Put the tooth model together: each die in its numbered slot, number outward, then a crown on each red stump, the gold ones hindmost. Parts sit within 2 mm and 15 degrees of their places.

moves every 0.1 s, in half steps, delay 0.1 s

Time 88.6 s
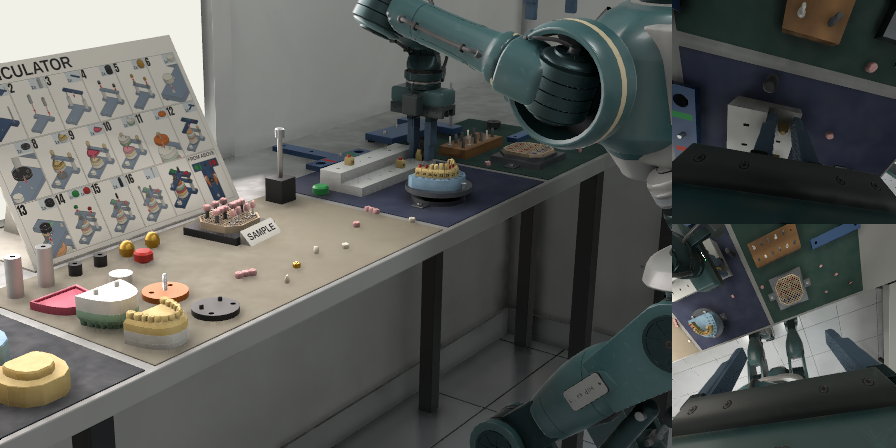C518 R595569748500600500571500570110e663527776 L539634749499600499580500440021e519555681

hold
L500496500
L502494500500500500487
hold
hold
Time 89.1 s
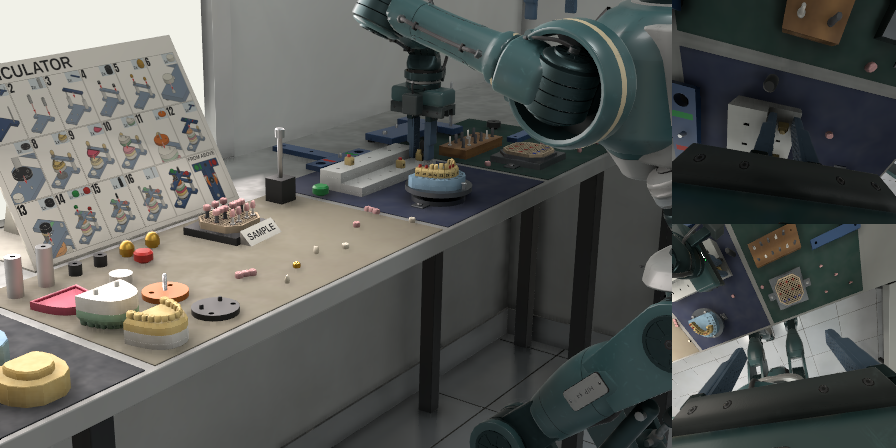C518 R595569748500600500571500570110e663527776 L539634749499600500580500440021e519555681

hold
hold
hold
hold
hold
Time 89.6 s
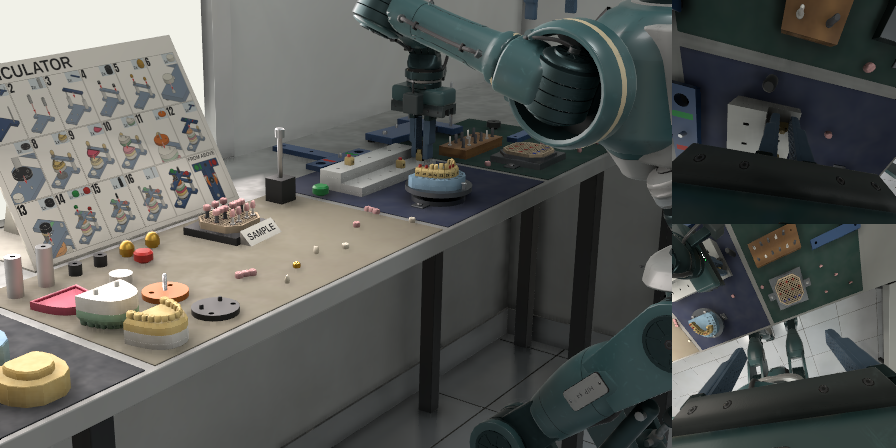C518 R595569748500600500571500570110e663527776 L539634749499600499580500440013e519555681

L500498500
L500482500
L500460500500500500504
L500438496
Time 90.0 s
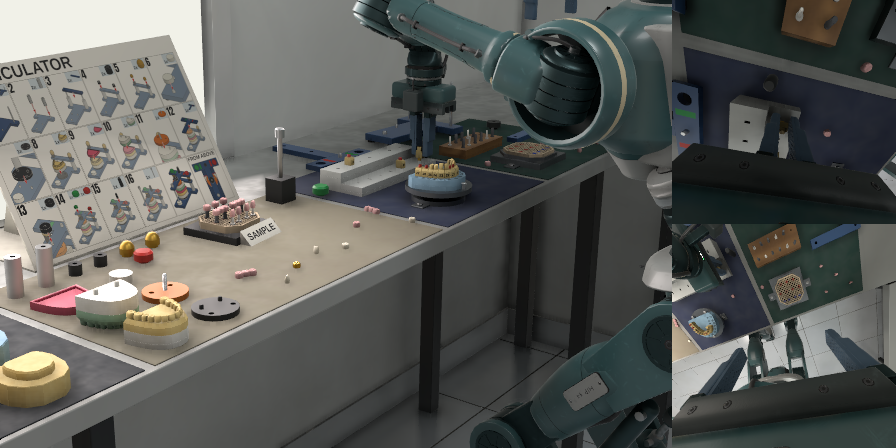C518 R595569748500600500571500570110e663527776 L539631749499600500580500440013e519554680

L501430490
L502444482500488500500
L502470474498474500500
L505486466498464500500
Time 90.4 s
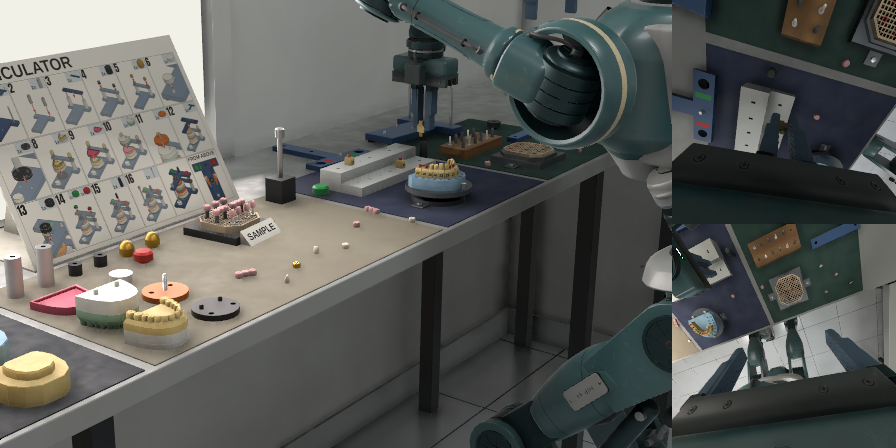C518 R595569748500600500571500570110e663527776 L539619746499600500583500444013e519548677

L506494462500462498500
L506496460500462500500
L506498456500462500500
L506498456500462500500e495476467
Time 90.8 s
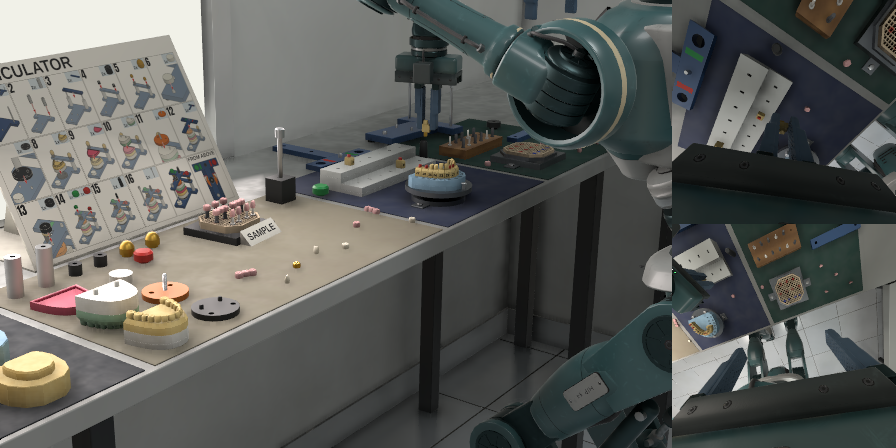C518 R595569748500600500571500570110e663527776 L540618738500600499595500469013e517544671

L506498458500462500500e497476468
L506496458498462500500e499478470
L506496456498462500500
L506498456500460500500
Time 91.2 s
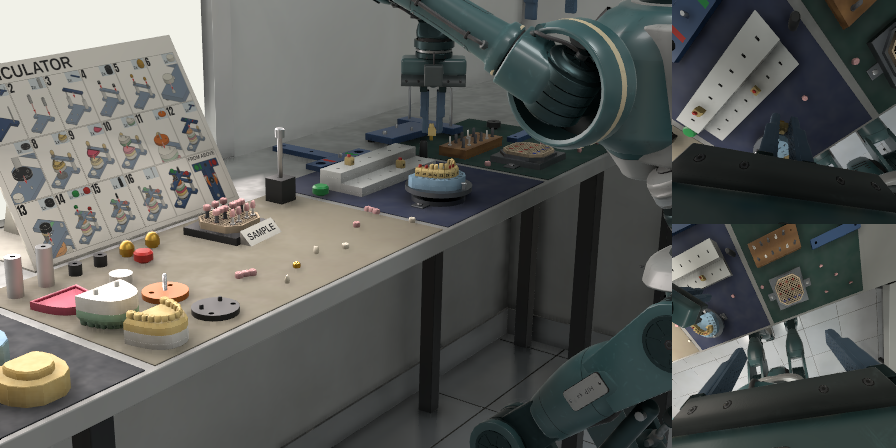C518 R595569748500600500571500570110e663527776 L542617729500600499600500496013e516540664

L506498458500462500500
L506496458500462500500
L506496458500462500500
L506498456498462500500
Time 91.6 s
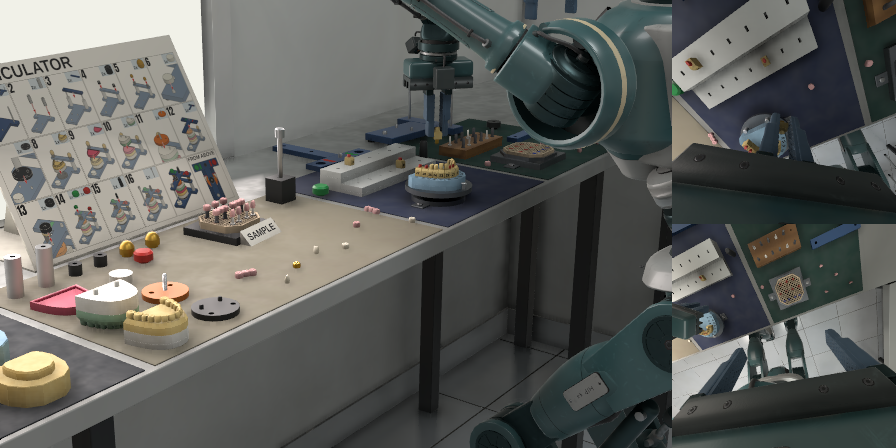C518 R595569748500600500571500570110e663527776 L543617721500600500597500524013e516536656

L506498456498462500500
L506498460500462500500
L506500462500462500500
L505510468500470500500e504488480
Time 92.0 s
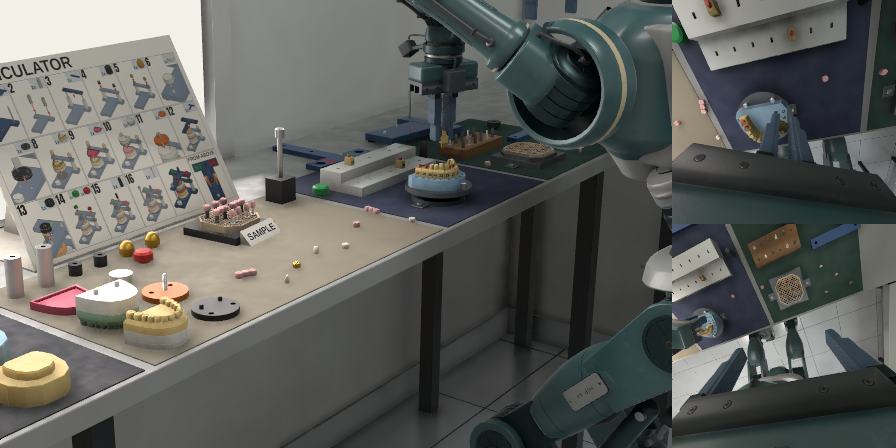C518 R595569748500600500571500570110e663527776 L544616712500600500587500550013e516533649

L504522474498478500500e503492490
L501532484498488500500
L501534494
L500522500
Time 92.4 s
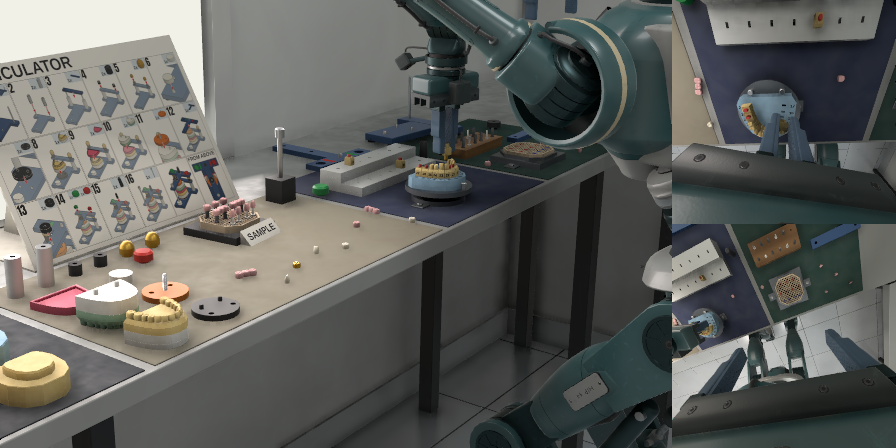C518 R595569748500600500571500570110e663527776 L545621707500600499579500562013e516532647

L500508500502500500500
hold
hold
L502504498
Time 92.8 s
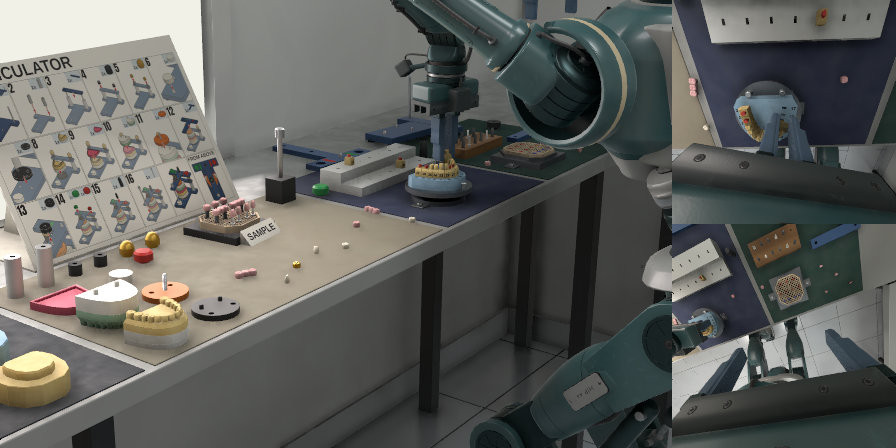C518 R595569748500600500571500570110e663527776 L545623707500600500579500562013e516533647

L502506498
L502510498
L502510498
L500510500
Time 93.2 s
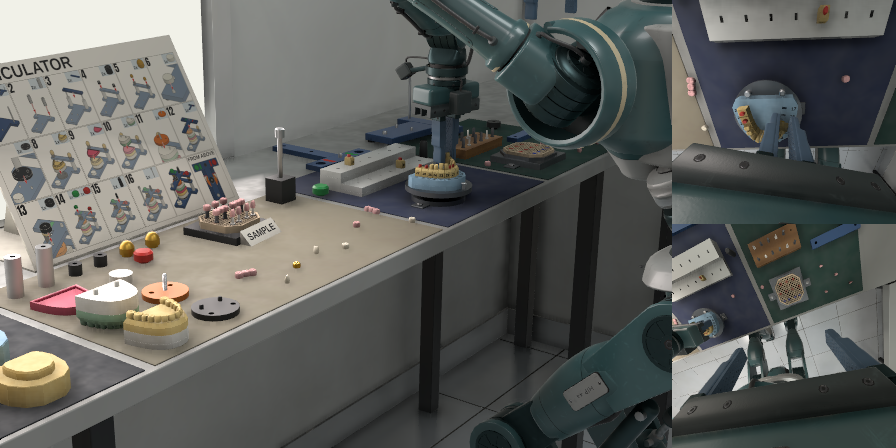C518 R595569748500600500571500570110e663527776 L546624707500600500579500562013e515533648

L500510500
L500512500
L500512500e490514503
hold
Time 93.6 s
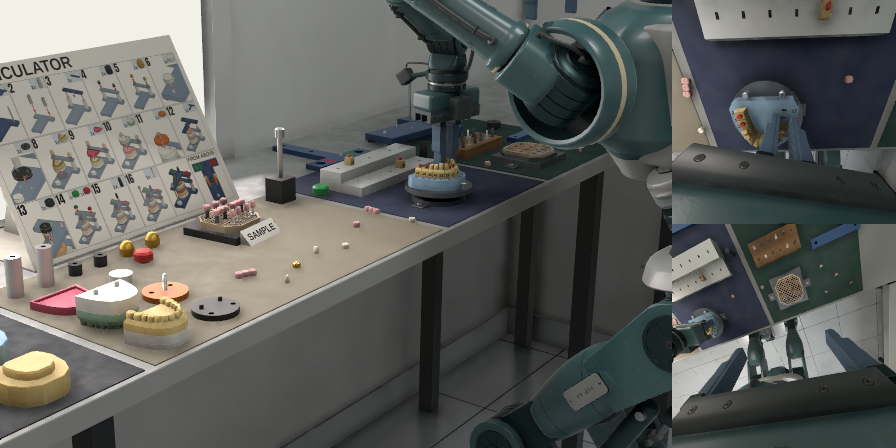C518 R595569748500600500571500570110e663527776 L546627707500600500579500562013e515534649

hold
hold
hold
L500504500500500498510
L500504500500500498508
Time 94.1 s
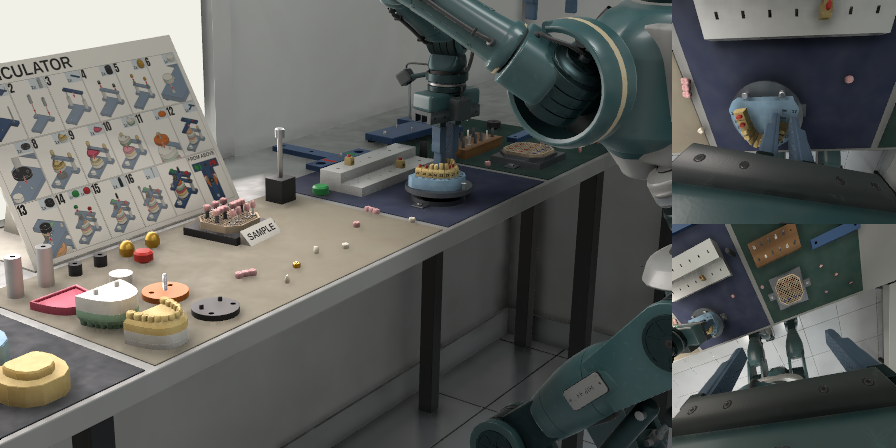C518 R595569748500600500571500570110e663526776 L546627707500600500579500561013e514535649

hold
hold
L500490500
L500470500
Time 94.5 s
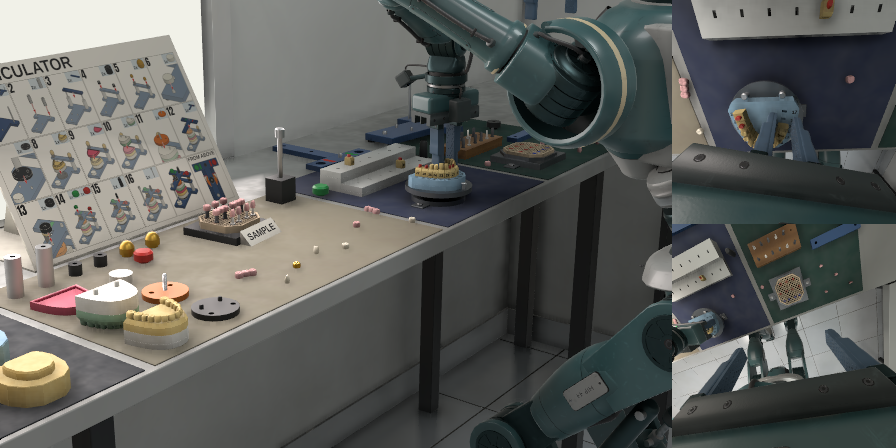C518 R595569748500600500571500570110e663526776 L546627707501600500579499561021e514536649

L496456502500504500500
L487454505500512500500
L477466510500520500500
L468484515500530500500
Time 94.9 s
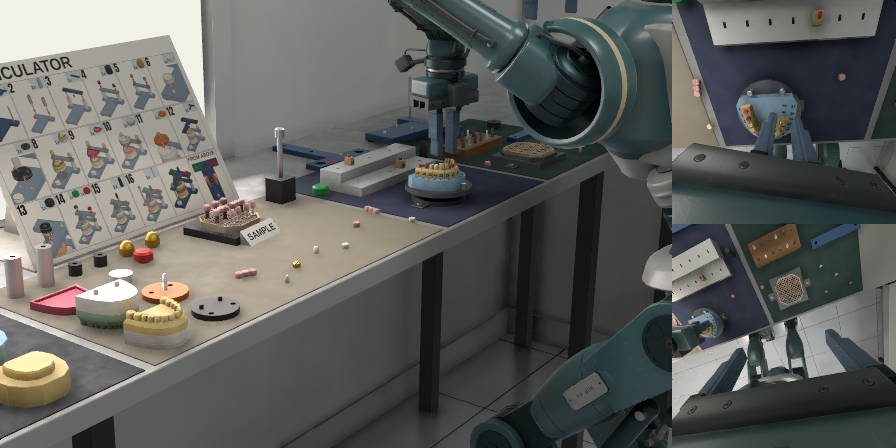C518 R595569748500600500571500570110e663526776 L544620707501600500581499559021e514534645

L462496519500536500500
L458500518500540500500
L458500518500540502500
L460500518500538502500
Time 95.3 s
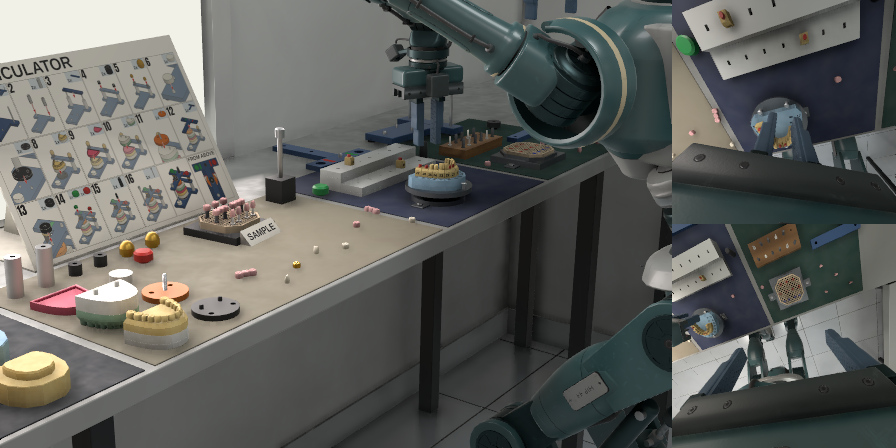C518 R595569748500600500571500570110e663526776 L537618710501600499593499537021e512538644

L460500518500538500500
L458500520500540500500e496510504
L460500518502540500500
L460498518502540500500
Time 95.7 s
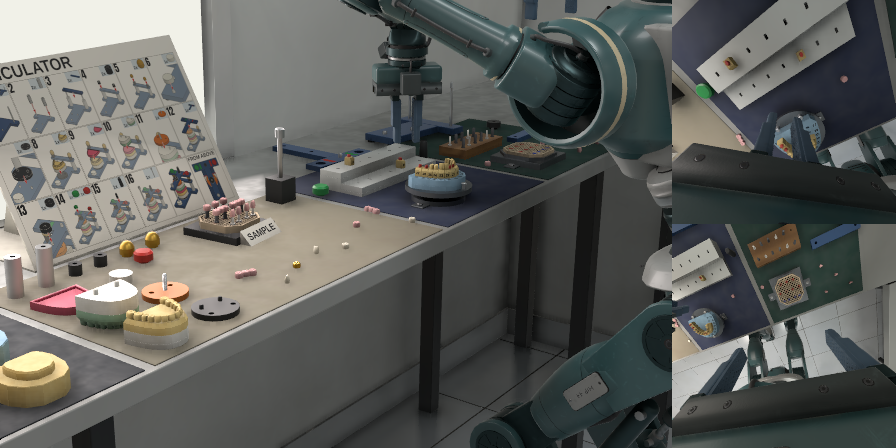C518 R595569748500600500571500570110e663526776 L528618714501600499600499510021e510541645

L460500518500538500500
L460500518500538500500
L460500520500538500500
L458498518502540502500
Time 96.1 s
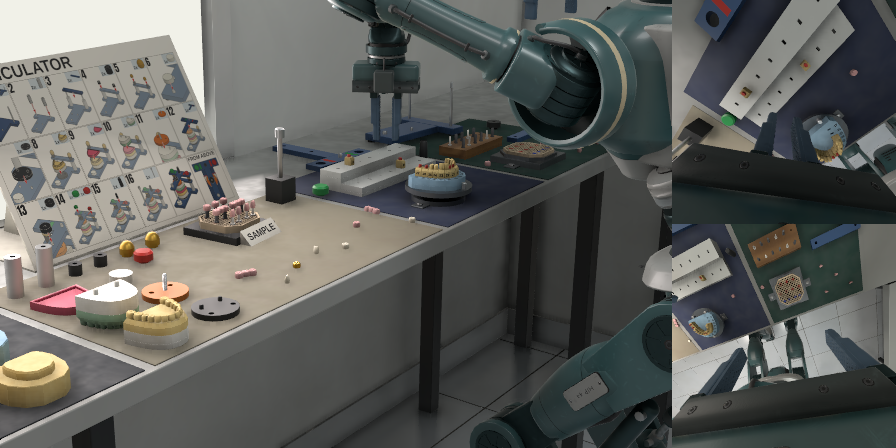C518 R595569748500600500571500570110e663527776 L520617718501600499598499482021e509544647

L460500518502540502500
L460500518500538500500
L462504517500536500500
L468510515502534500500
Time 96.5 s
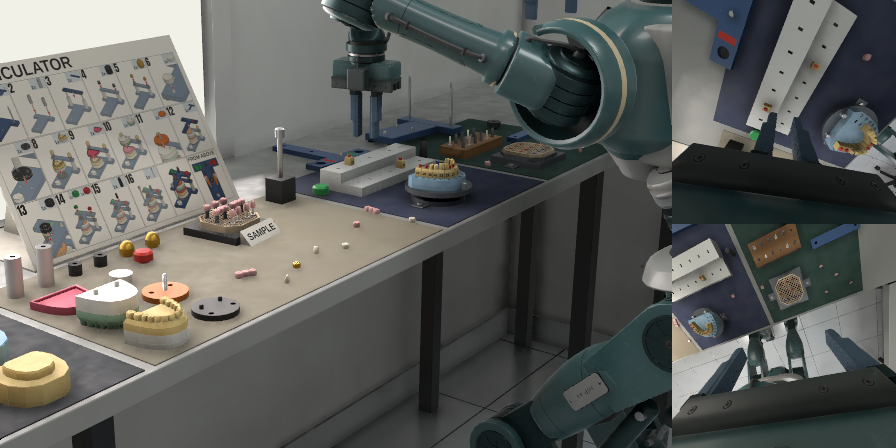C518 R595569748500600500571500570110e663527776 L511617722500600499589500455021e508548649

L477524512500526500500
L485544509500512500500e497516514
L494554503
L498546500
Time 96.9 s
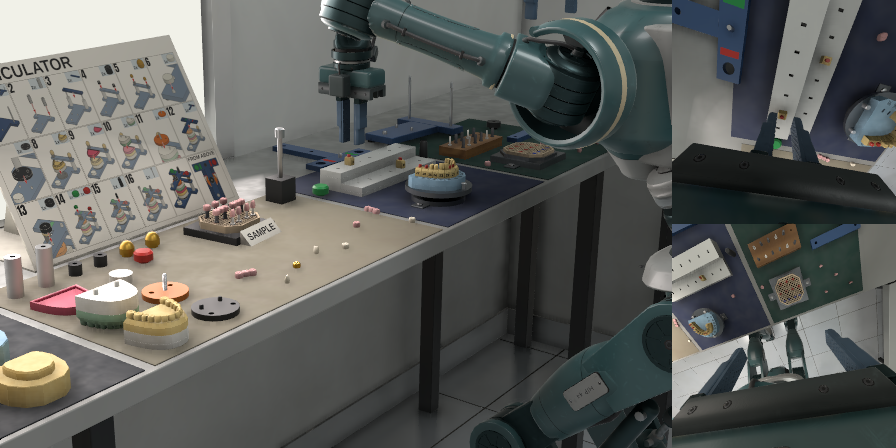C518 R595569748500600500571500570110e663526776 L506622725500600499580499439021e507552652

L500530500
L500514500
hold
hold
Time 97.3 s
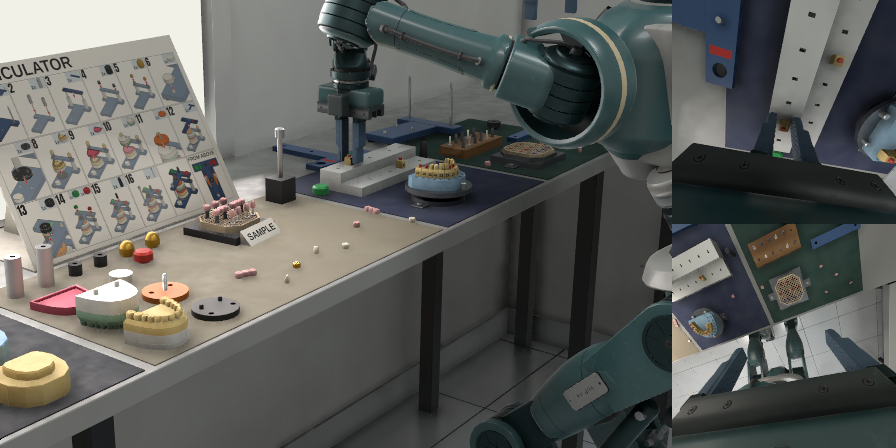C518 R595569748500600500571500570110e663526776 L506629725500600500580500440021e506554652

L500498500
L500500500500500502500
hold
L502502498500500502487
L502500498500500502500
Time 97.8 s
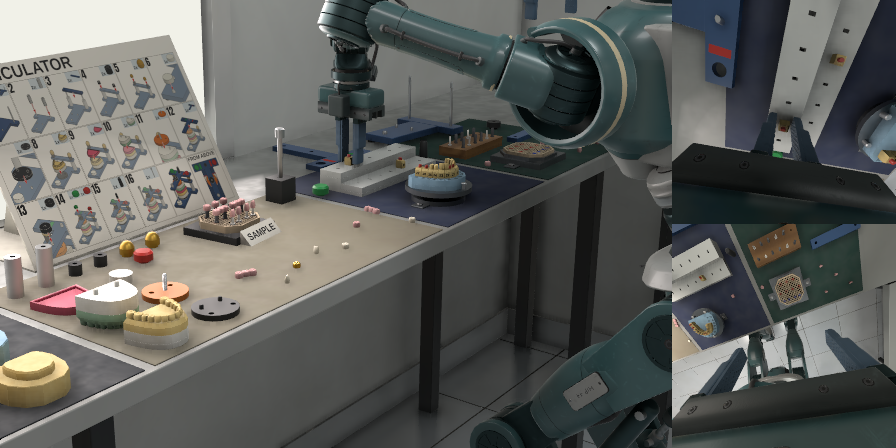C518 R595569748500600500571500570110e663526776 L506629725499600499580500440021e506554652

hold
L500500500
hold
hold
L500490500500500500504
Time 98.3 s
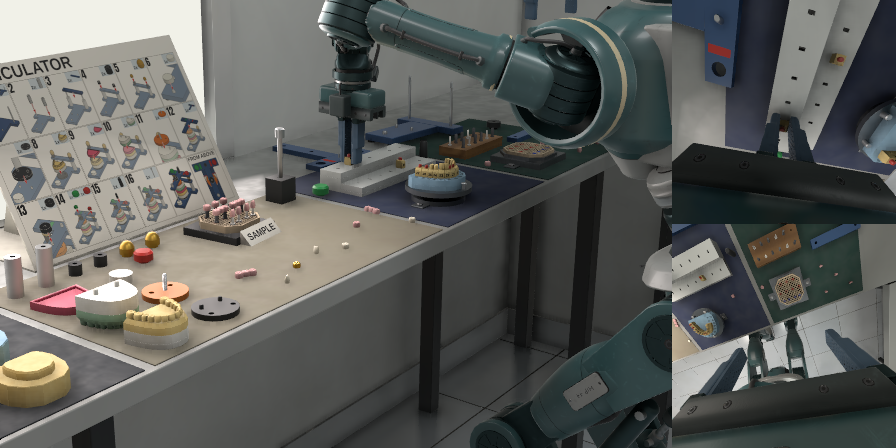C518 R595569748500600500571500570110e663526776 L506629724498600499580501440013e506554652

L500472500
L506456499500498500500
L515448493500492500500
L523456490500484500500
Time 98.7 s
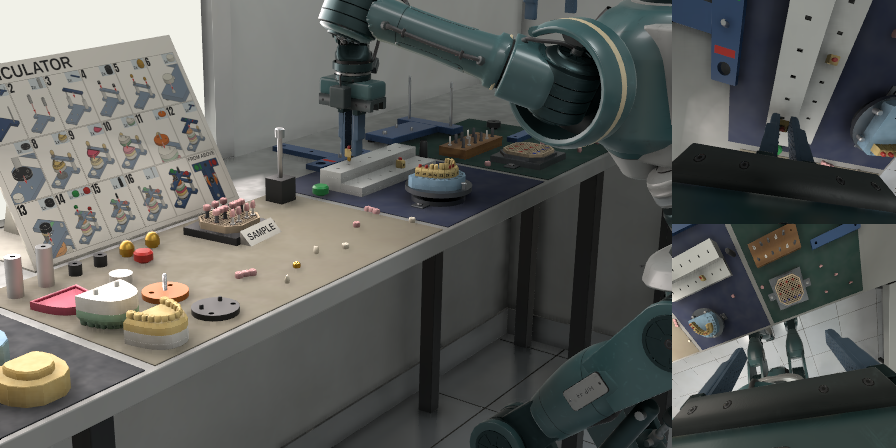C518 R595569748500600500571500570110e663526776 L507624724498600500580501440013e507552651

L523474490500472500500
L525490488500464500500
L529498487500462498500e507482491
L536498485500462498500e507482493
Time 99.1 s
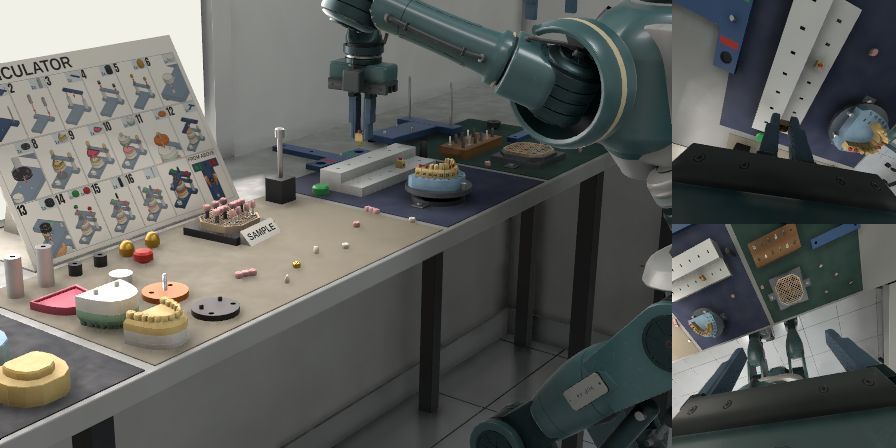C518 R595569748500600500571500570110e663526776 L511618722498600499590501456013e508548649

L538496483500462500500
L536496483500462500500
L536498483498462498500
L536498485498462498500
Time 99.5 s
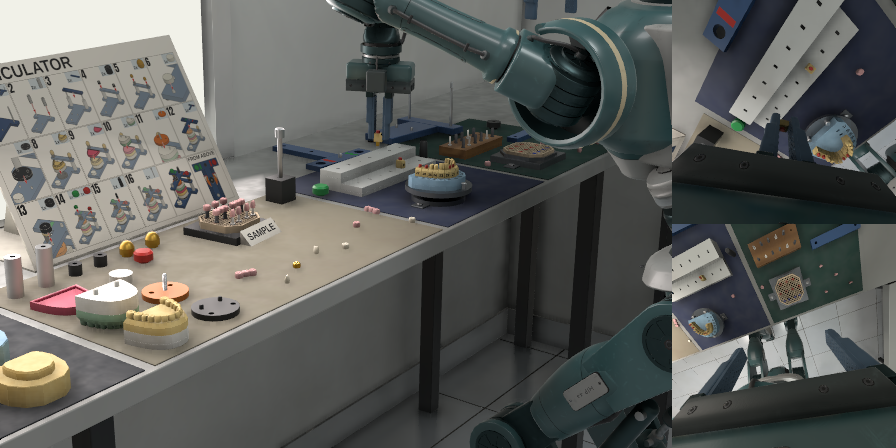C518 R595569748500600500571500570110e663526776 L519618719499600500598501482013e509544647

L538498485500462500500
L538498485500460500500
L536496485500460500500
L536498483500462498500e511478495
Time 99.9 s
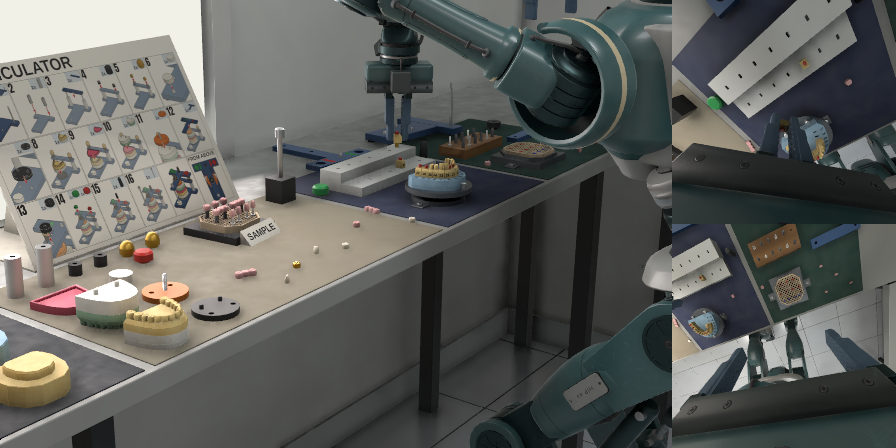C518 R595569748500600500571500570110e663526776 L527617716499600499599501510013e510541646

L536498483500462498500e513478495
L536498485500462500500e510482497
L538496485500462500500e510482499
L536496485500462500500
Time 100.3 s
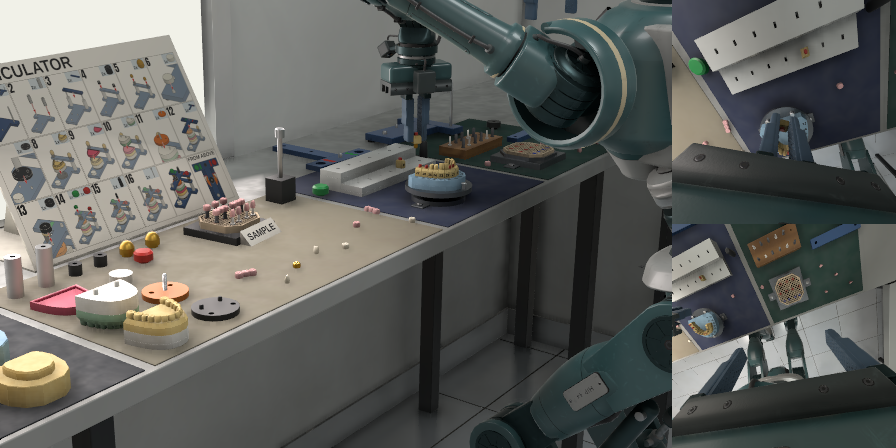C518 R595569748500600500571500570110e663527776 L534617712500600499593500537013e512537645

L534498485500460500500
L529506487498464498500
L525516490500474498500
L519528494500484500500
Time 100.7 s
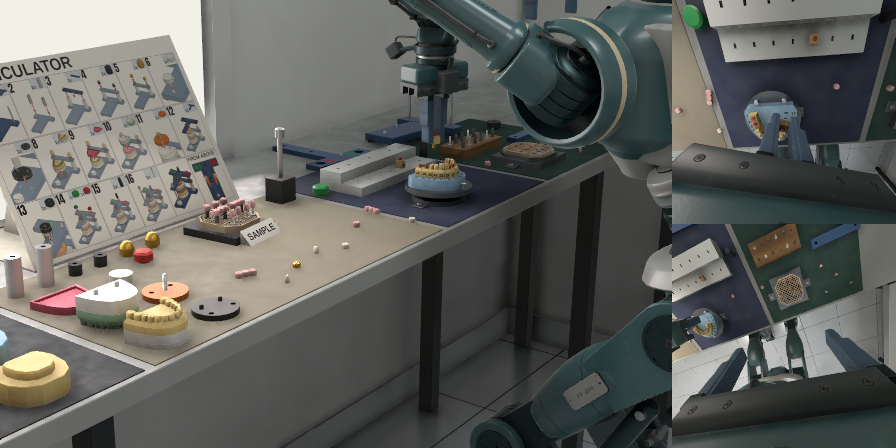C518 R595569748500600500571500570110e663526776 L541616709500600499579500561013e515534645

L511534495500492500500
L502528498
L498516500
hold
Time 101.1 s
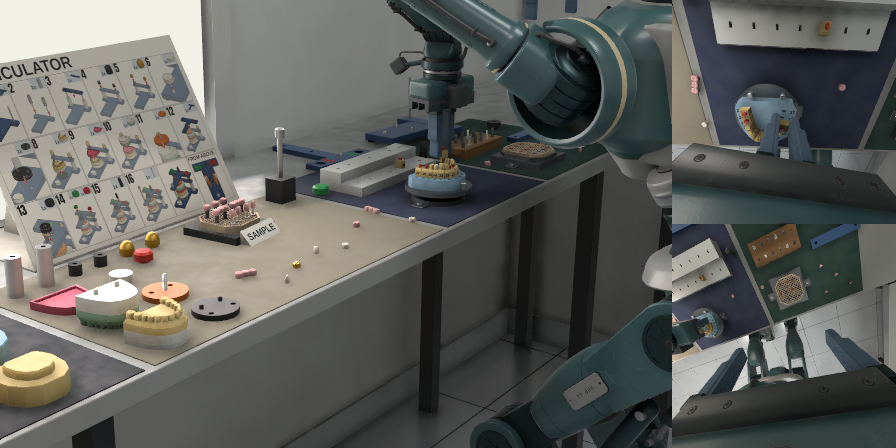C518 R595569748500600500571500570110e663526776 L544622708501600500574500567013e514535647

hold
hold
L502504498
L504508498498500502500
L504510498
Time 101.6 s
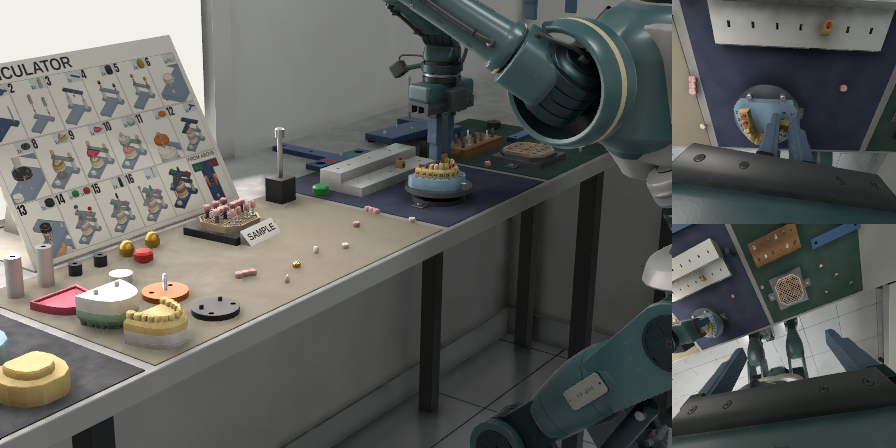C518 R595569748500600500571500570110e663526776 L544624708501600500574500567013e514535648

L502508500
L500510498
L500512500
L500512500
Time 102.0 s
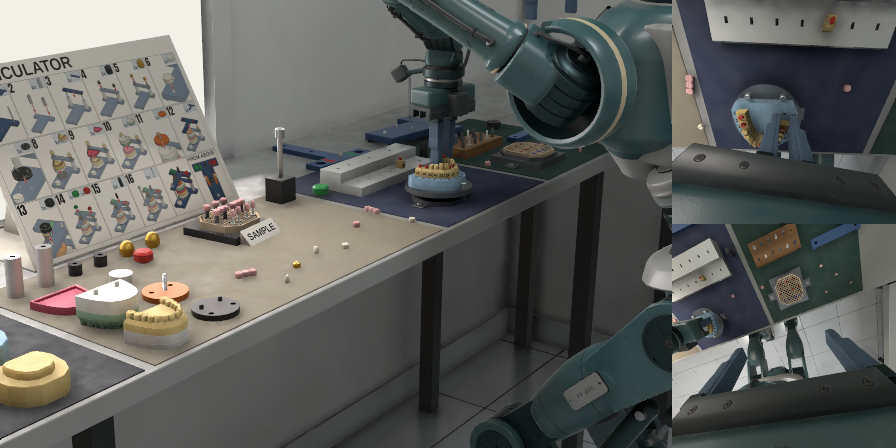C518 R595569748500600500571500570110e663526776 L544626708500600499574501567013e514535649

L500510500
L500506500
hold
hold
L500504500500500498510
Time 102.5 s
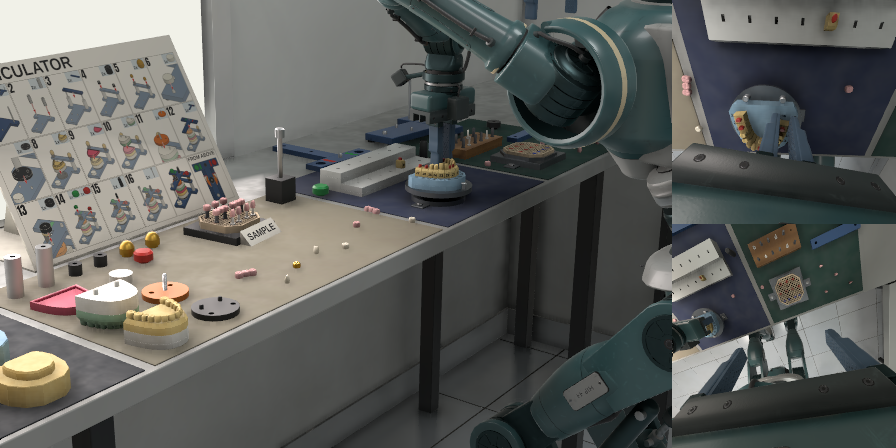C518 R595569748500600500571500570110e663526776 L544627708500600499574501567013e514536650

L500504500500500498508
L500502500500500500500
L500500500
L500490500
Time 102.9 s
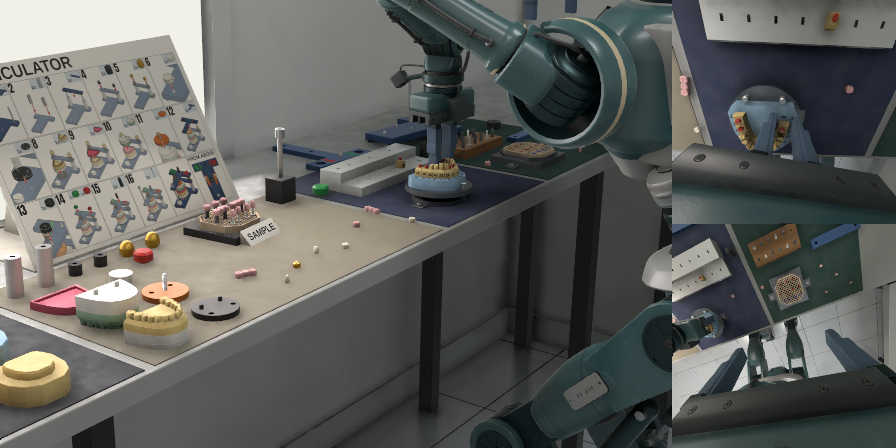C518 R595569748500600500571500570110e663526776 L544627708501600499574500567021e514536650

L500472500
L498458504500504500500
L495454510500510500500
L491466515500520500500
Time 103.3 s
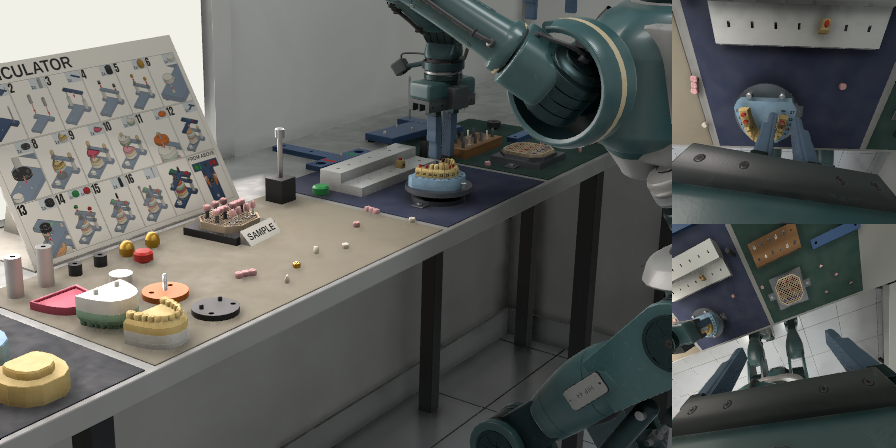C518 R595569748500600500571500570110e663526776 L544621709500600499576501565021e514535648

L488484521500530500500e501500506
L488498523500536500500
L488502525500538500500
L485502527500538500500
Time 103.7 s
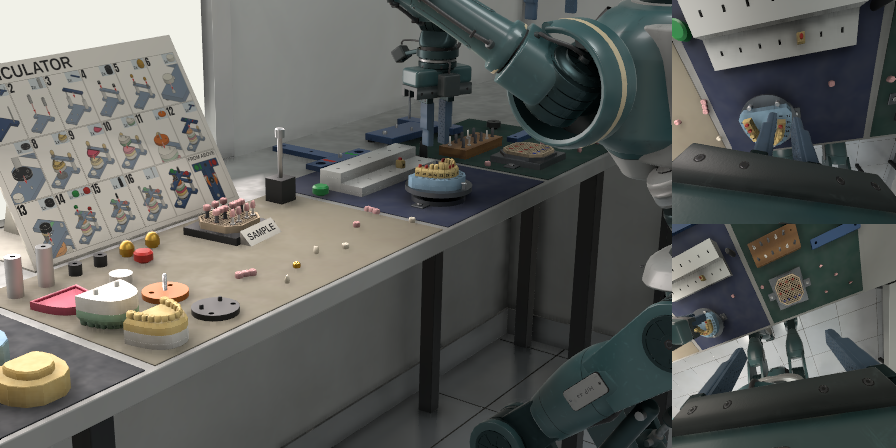C518 R595569748500600500571500570110e663526776 L542618713500600499588501547021e514535649

L485502527500538500500
L485502527500538500500
L485502529500538500500
L485502527500538500500
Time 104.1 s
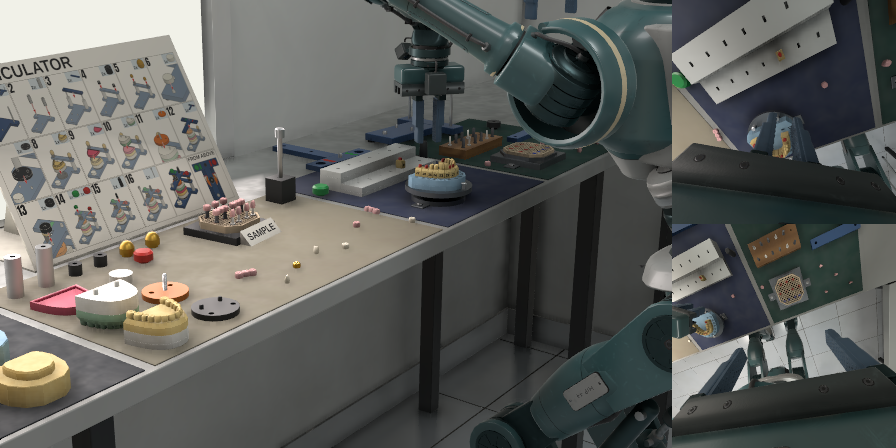C518 R595569748500600500571500570110e663526776 L538618719500600498598500521021e513538653

L485502527502538500500
L485502527502538500500
L485502527500538500500
L485502529500538500500e502508520
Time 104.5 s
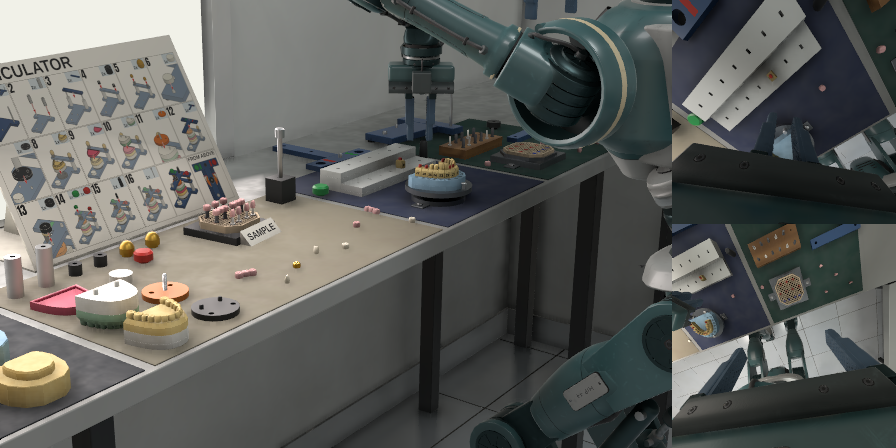C518 R595569748500600500571500570110e663526776 L535619724500600499600500494021e512542656

L485502527500538500500
L485502527502538502500
L485502527502538502500
L488502525500538500500
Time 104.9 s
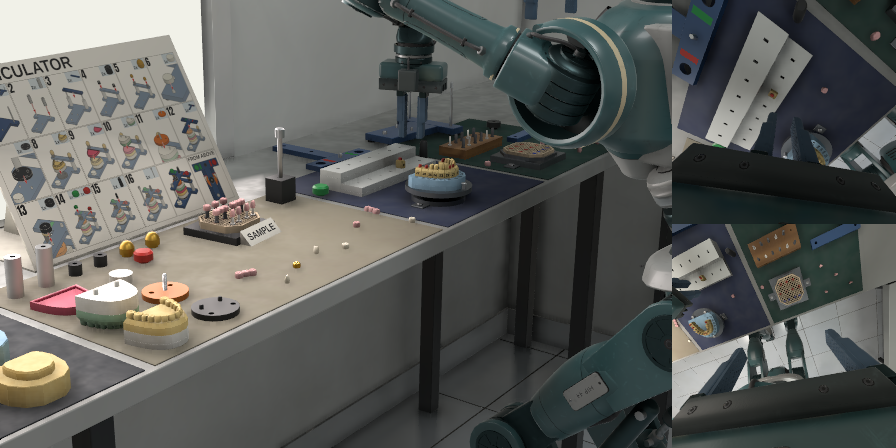C518 R595569748500600500571500570110e663526776 L532619730499600499594501466021e512544660

L490504521500538500500
L490514519500534500500
L488528519500526500500
L490544517500516500500
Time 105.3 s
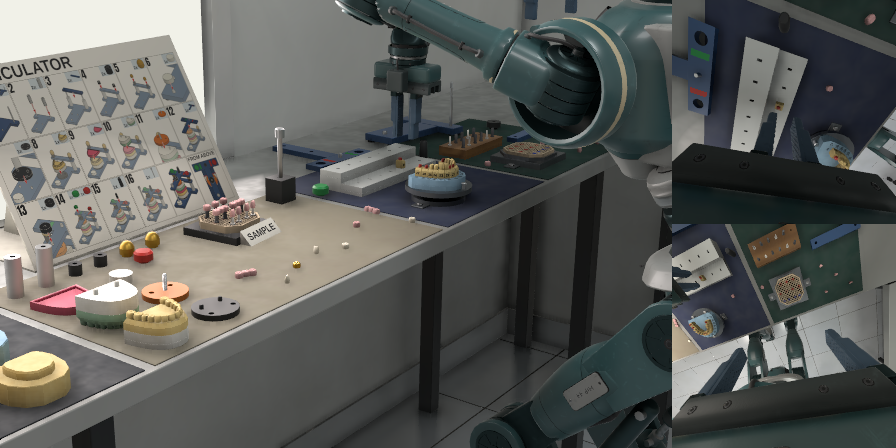C518 R595569748500600500571500570110e663526776 L530621734499600499582501443021e512548664

L495554510
L498554502
L500544500
L502528500
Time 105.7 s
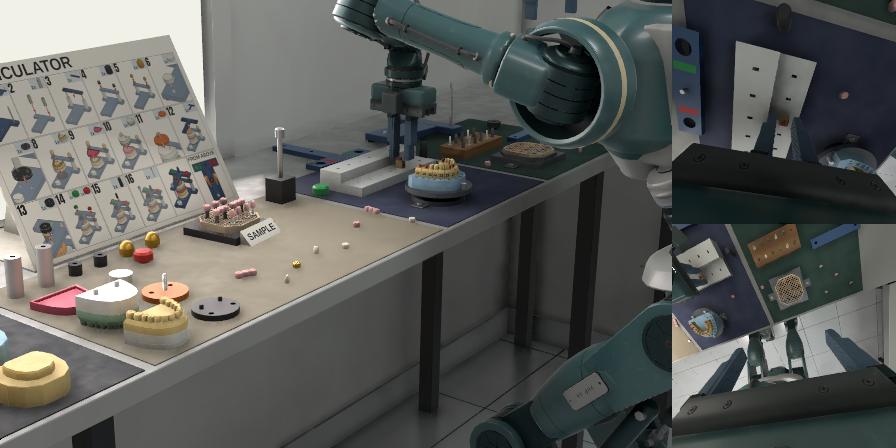C518 R595569748500600500571500570110e663526776 L529632736498600499580501439021e512553667

L500512500
hold
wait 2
L502498500
L502496500502498498487
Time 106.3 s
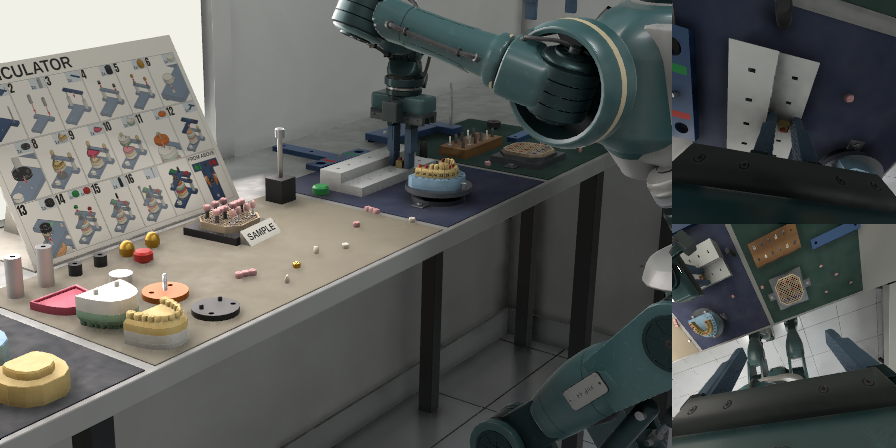C518 R595569748500600500571500570110e663526776 L529635736498600499580501440021e511555668

hold
hold
hold
L500496500
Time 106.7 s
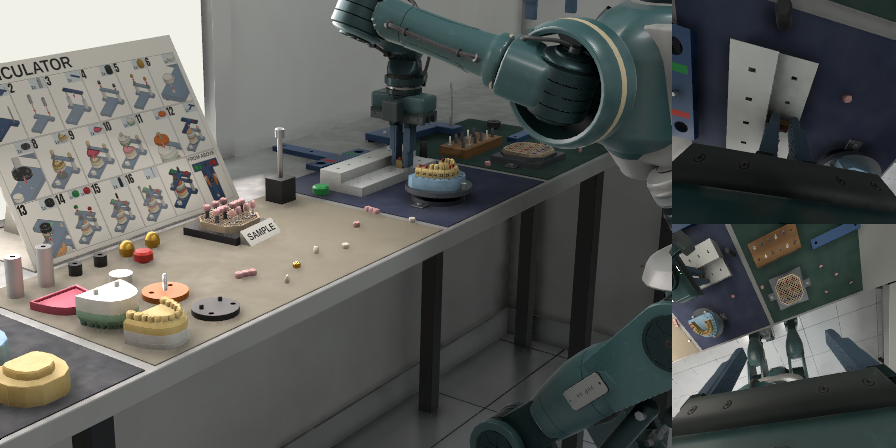C518 R595569748500600500571500570110e663526776 L529634736499600500580501440013e511555667

L500480500e504486498
L500462500500500500504e507474493
L500440496
L503430492
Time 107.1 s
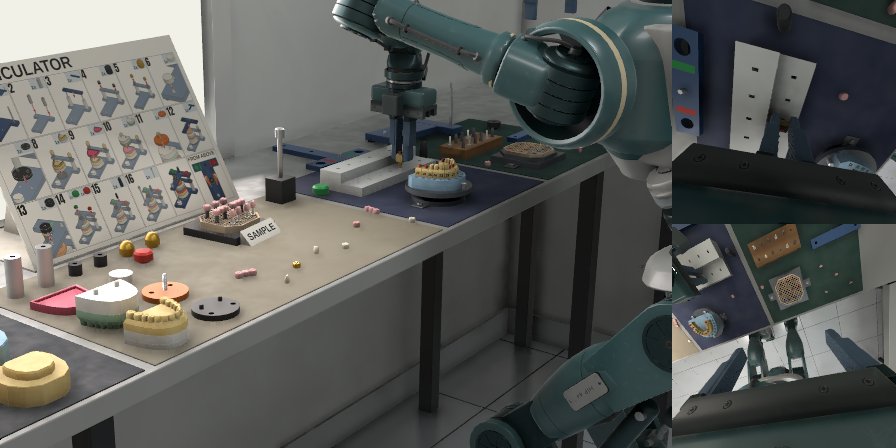C518 R595569748500600500571500570110e663527776 L529630736499600500580501440013e512552667

L507444489500488500500
L510470483500474500500
L510488481500466500500
L508494481498462500500
